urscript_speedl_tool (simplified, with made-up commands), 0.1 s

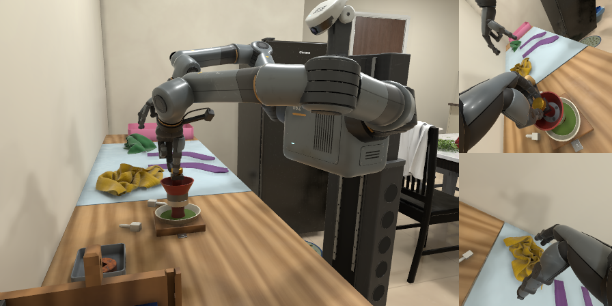R -246 165 1160, 1 100 0, -100 1 1, 96, tips 17 -13 122, 29 107 123, 6 107 125, -13 41 66. L -143 239 868, 0 100 1, 29 0 -96, 17, tips 16 -31 122, 25 -67 125, 6 -61 123, -14 -43 56. Base. Camera 1204, 0 22 98, 100 -1 0

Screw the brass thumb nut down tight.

right: speedl(in_tool([0.000, 0.000, 0.000, 0.00, 0.00, 0.00]), a=5)
right: rq_move(1)
right: set_thumb([0.000, 0.000, 0.000])
right: set_index([0.000, 0.000, 0.000])
right: set_middle([0.000, 0.000, 0.000])
right: set_ring([0.000, 0.000, 0.000])
left: speedl(in_tool([0.000, 0.000, 0.000, 0.00, -0.02, 0.41]), a=5)
left: rq_move(249)
left: set_thumb([0.000, 0.000, 0.000])
left: set_index([0.000, 0.000, 0.000])
left: set_middle([0.000, 0.000, 0.000])
left: set_ring([0.000, 0.000, 0.000])
set_base([0.000, 0.000, 0.00])
